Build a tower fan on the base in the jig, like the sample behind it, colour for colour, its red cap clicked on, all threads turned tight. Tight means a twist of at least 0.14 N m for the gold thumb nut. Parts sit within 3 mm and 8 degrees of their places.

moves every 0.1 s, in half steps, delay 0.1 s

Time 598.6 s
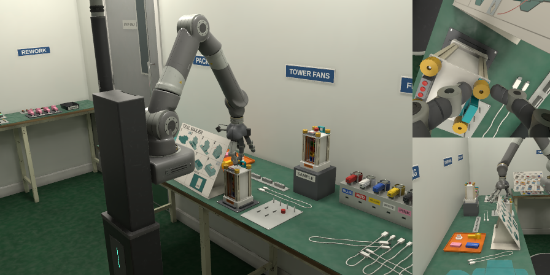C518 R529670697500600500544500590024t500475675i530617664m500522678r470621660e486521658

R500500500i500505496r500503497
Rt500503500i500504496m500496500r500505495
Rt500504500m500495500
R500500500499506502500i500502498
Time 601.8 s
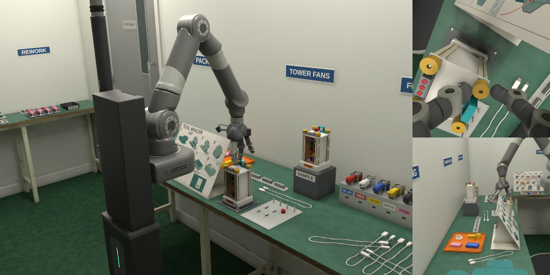C518 R529670697500600500543500590023t500476675i530617663m500522678r470616665e486521658

Rm500495500
R500500500500506500500t500504500
R500500500500534500500t500501500m500498499r500504497
R500500500500566500500t500504499i500497503m500493497r500501499
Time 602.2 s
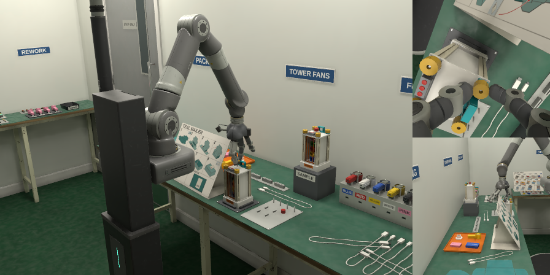C518 R529670697500600500544500590019t500477676i530624657m500520678r470621660e486521658

R500500500500580500500t500507497i500494505m500487495r500496503
R500500500500580500500t500508497i500492506m500487495r500492506
R500500500500580500500t500509497i500492506m500486495r500492506
R500500500500582500500t500509497i500492506r500492506e475504523
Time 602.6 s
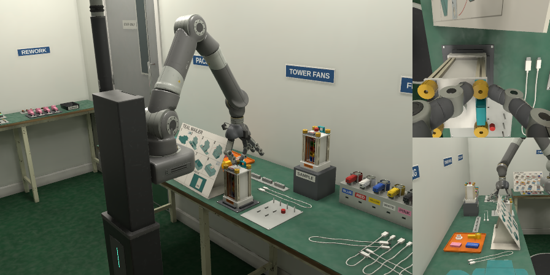C518 R529670697500600500582500558017t500478675i530620661m500518677r470620661e482521662

R500500500500582500500i500492505r500492505
R500498500500574500500i500492505r500492505
R499498502500544500500i500492505m500487495r500492505
R499500502500514500500i500492504r500492505
